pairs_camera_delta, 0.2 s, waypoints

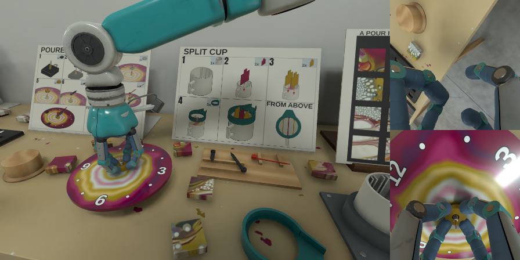R -148 67 382, 1 90 45, -24 43 -87, 18, tips 0 -15 122, 16 0 122, 0 17 122, -15 0 122. L -393 71 186, -20 56 80, 88 46 -10, 32, tips 0 26 122, 19 0 91, 0 -20 123, -19 0 91. Base. Head -34 27. Camera 1153, 0 -89 -45

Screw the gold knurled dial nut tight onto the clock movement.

R: position x=-1 y=+1 z=+0 rotation rx=-0.1 ry=+22.7 rz=+11.6 grip=-15 thumb thumb_x=+0 thumb_y=+12 thumb_z=-7 index index_x=-20 index_y=+0 index_z=-11 middle middle_x=+0 middle_y=-21 middle_z=-12 ring ring_x=+19 ring_y=+0 ring_z=-11 | L: position x=+0 y=+0 z=+0 grip=-1 thumb thumb_x=+0 thumb_y=-1 thumb_z=-1 index index_x=+0 index_y=+0 index_z=+0 middle middle_x=+0 middle_y=+0 middle_z=+0 ring ring_x=+0 ring_y=+0 ring_z=+0 | base forward=+0 left=+0 turn_left=+0.0 | head pan=+0.1 tilt=+0.0
